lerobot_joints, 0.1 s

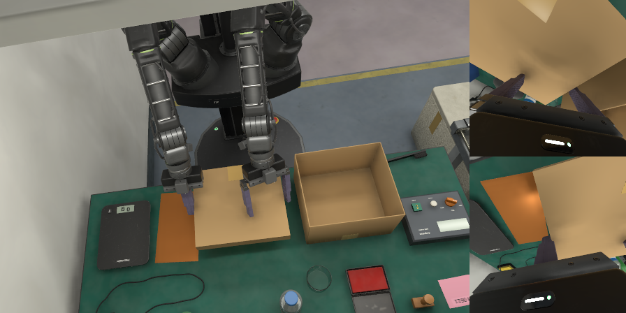R joints -37 30 -38 118 -17 14 18, 564 -183 927, 42 -1 -91, 1 100 -1, 0. L joints -63 48 -51 111 16 15 30, 586 49 942, 50 1 -87, -32 93 -17, 110. Torso joints 589. Camera 1010 28 1969, -50 -5 -86, 9 99 -12
{"right_j1.pos": -37.0, "right_j2.pos": 29.8, "right_j3.pos": -37.8, "right_j4.pos": 118.1, "right_j5.pos": -16.6, "right_j6.pos": 14.1, "right_j7.pos": 18.3, "right_grip.pos": 0, "left_j1.pos": -62.7, "left_j2.pos": 47.6, "left_j3.pos": -50.7, "left_j4.pos": 111.1, "left_j5.pos": 16.3, "left_j6.pos": 15.0, "left_j7.pos": 30.5, "left_grip.pos": 100, "t1.pos": 588.8}

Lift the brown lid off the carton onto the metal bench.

{"right_j1.pos": -34.2, "right_j2.pos": 36.4, "right_j3.pos": -35.4, "right_j4.pos": 118.4, "right_j5.pos": -15.2, "right_j6.pos": 7.1, "right_j7.pos": 19.0, "right_grip.pos": 0, "left_j1.pos": -56.9, "left_j2.pos": 50.5, "left_j3.pos": -44.7, "left_j4.pos": 112.0, "left_j5.pos": 17.8, "left_j6.pos": 7.9, "left_j7.pos": 29.6, "left_grip.pos": 100, "t1.pos": 588.9}
